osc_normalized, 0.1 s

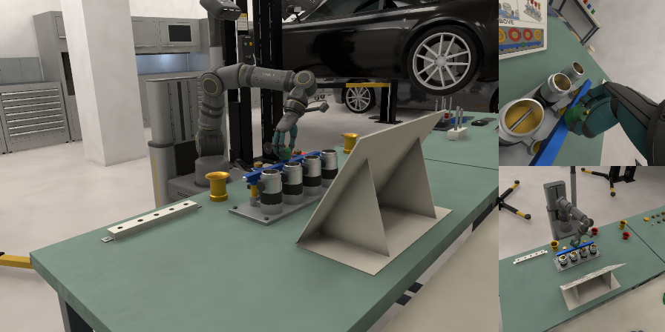R 479 -62 140, -1 -2 -100, 0 -100 2, 27, tips 12 19 104, 19 58 105, 3 60 105. Base. Camera 1188 -921 419, -68 68 -28, 71 70 -4

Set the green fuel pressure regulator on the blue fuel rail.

[-0.003, 0.001, -0.009, 0.000, 0.000, 0.000, 0.69, -0.014, -0.071, 0.041, 0.003, 0.049, 0.020, -0.003, 0.032, 0.010, 0.000, 0.000, 0.000]
